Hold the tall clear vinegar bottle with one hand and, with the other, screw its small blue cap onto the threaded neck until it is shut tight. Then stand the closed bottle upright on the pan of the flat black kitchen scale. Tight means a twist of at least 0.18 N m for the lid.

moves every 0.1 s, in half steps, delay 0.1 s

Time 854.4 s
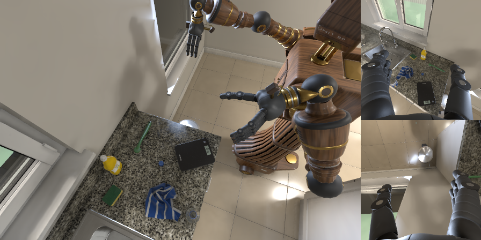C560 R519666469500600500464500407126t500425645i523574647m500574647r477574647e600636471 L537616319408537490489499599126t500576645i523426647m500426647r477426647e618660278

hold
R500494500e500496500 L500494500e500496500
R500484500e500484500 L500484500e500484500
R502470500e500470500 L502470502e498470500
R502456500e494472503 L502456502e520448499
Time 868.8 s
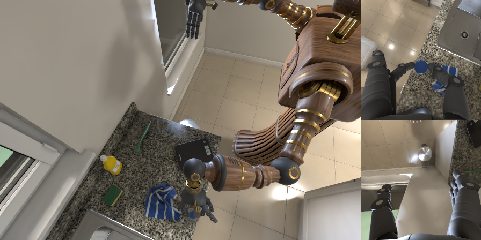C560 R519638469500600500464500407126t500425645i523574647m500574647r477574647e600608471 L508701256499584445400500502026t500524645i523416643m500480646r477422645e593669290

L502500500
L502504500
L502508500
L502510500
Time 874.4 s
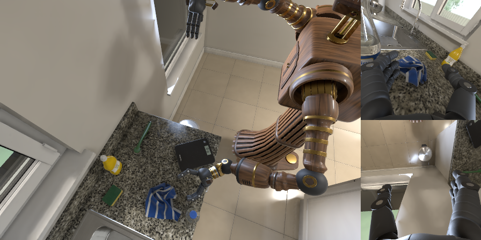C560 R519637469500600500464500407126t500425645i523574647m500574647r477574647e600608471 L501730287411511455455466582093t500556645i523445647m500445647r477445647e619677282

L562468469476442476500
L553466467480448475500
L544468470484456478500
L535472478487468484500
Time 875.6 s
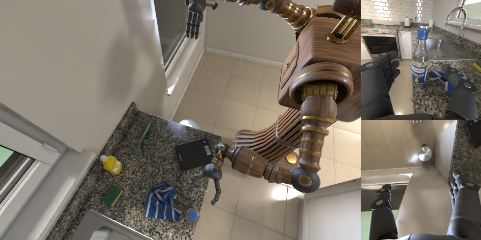C560 R519637469500600500464500407126t500425645i523574647m500574647r477574647e600608471 L519721277451514414413500549093t500556645i523445647m500445647r477445647e617683285

L482558468500500502500i500504500m500505500r500504500
L477574459t500498500i500504500m500505500r500504500
L477578457i500504500m500505500r500504500
L477572459t500499500i500504500m500505500r500504500
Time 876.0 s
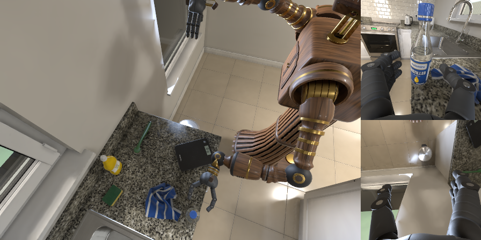C560 R519637469500600500464500407126t500425645i523574647m500574647r477574647e600608471 L515735269452514413412500548081t500551645i523450647m500451647r477450647e620697292

L477558457t500498500i500504500m500505500r500505500
L477542457t500497500i500505500m500505500r500505500
L482524465t500496500m500505500r500505500
L488512476t500496500i500505500m500505500r500505500
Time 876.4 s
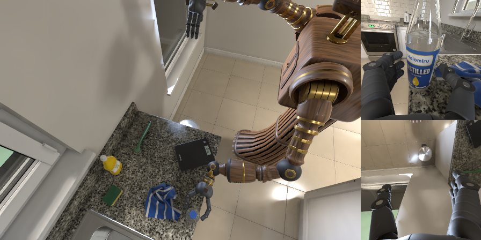C560 R519637469500600500464500407126t500425645i523574647m500574647r477574647e600608471 L510746260452513413413500548074t500549645i523455647m500457647r477455647e618706300

L494504487t500496500i500505500m500505500r500505500
Lt500496500i500505500m500505500r500505500
L500498500t500496500i500505500m500505500r500505500
Lt500495500i500505500m500505500r500505500
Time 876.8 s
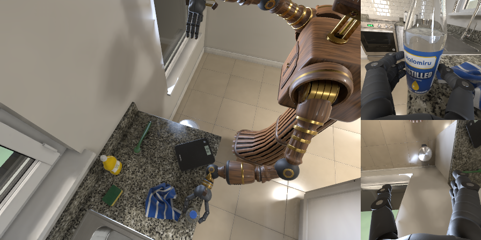C560 R519637469500600500464500407126t500425645i523574647m500574647r477574647e600608471 L509748257452514414413500549065t500545645i523460647m500462647r477461647e616707301

Lt500495500i500505500m500499500r500505500
Lt500495500i500505500m500499500r500501500
Lt500499500i500501500m500501500
Rr500505498 Lt500497500i500502500m500503500r500502500
Rr500514493
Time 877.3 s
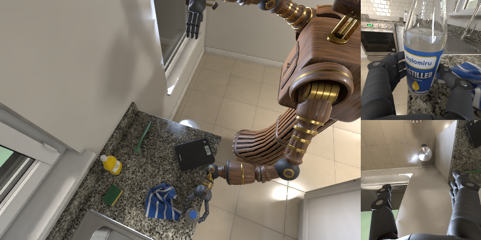C560 R519637469500600500464500407126t500425645i523574647m500574647r477574647e600608471 L509748257452514414413500549061t500542645i523463647m500462647r477462647e616707301

Rr500523487
hold
Rr500513491
Rr500509492
